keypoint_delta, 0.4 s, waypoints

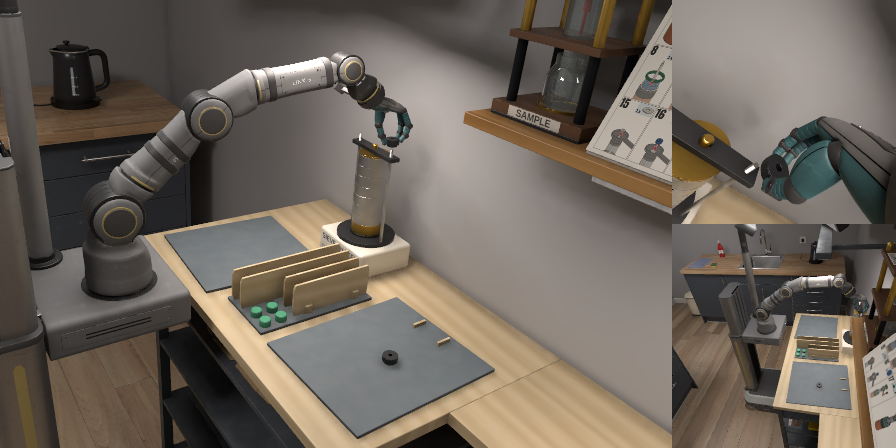R 168 460 1414, 17 98 6, 91 -18 37, 25, tips 12 20 104, 20 56 105, 5 57 105. Base. Camera 1663, 4 44 90, 100 -8 0

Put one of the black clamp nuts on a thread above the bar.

R503506515514498507488502497t502520494i498490497m500491497 B500500500
